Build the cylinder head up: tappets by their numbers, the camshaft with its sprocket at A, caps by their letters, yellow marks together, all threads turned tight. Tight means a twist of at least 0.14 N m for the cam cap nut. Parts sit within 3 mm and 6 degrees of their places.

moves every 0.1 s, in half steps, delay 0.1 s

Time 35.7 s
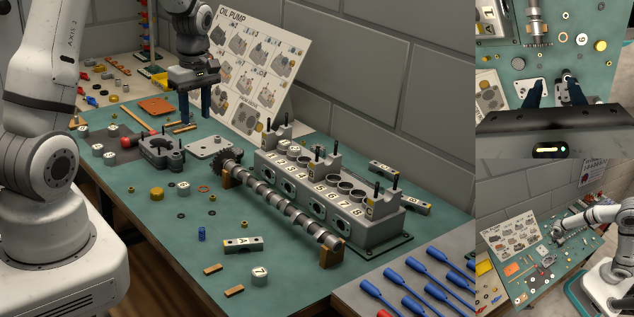C529 R472645554501600500420501439044e440525491

R374522523
R374522523499496502500
R375522524
R375524524499498502500
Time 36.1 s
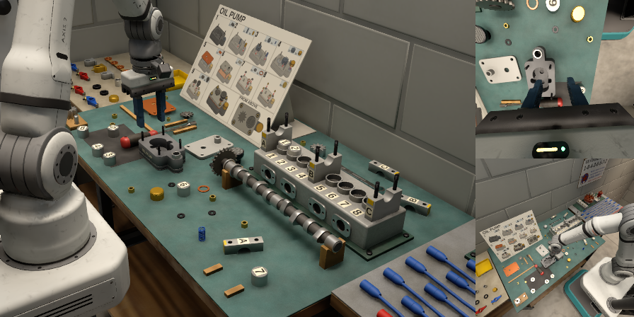C529 R449649558501600501422501438044e431525494

R385534522
R406550517501498503500
R439558514
R471552508500498500500
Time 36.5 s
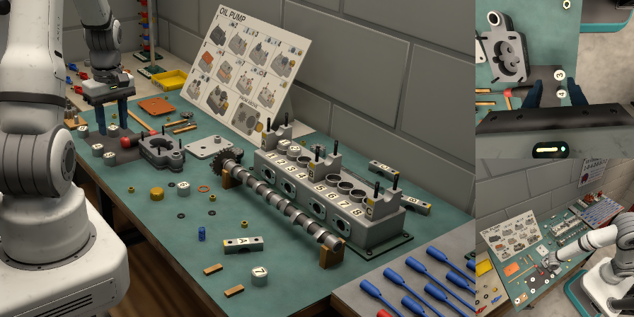C529 R424658562500600500423500437044e422527501

R492536503
hold
hold
hold
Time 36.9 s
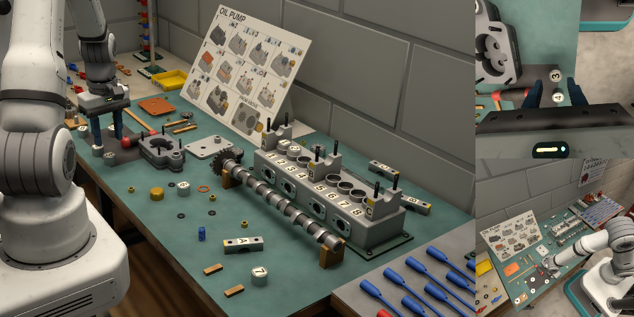C529 R422664563501600500423500436044e420531507

R500500500
hold
hold
hold
R499500502
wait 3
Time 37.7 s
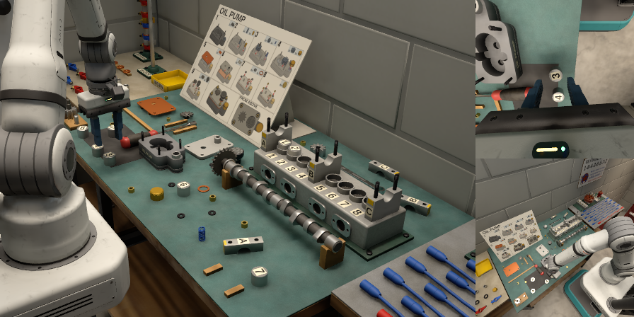C529 R422664563500600500423500436044e420531507

R498514499
R498528499
R498542499
R498546499
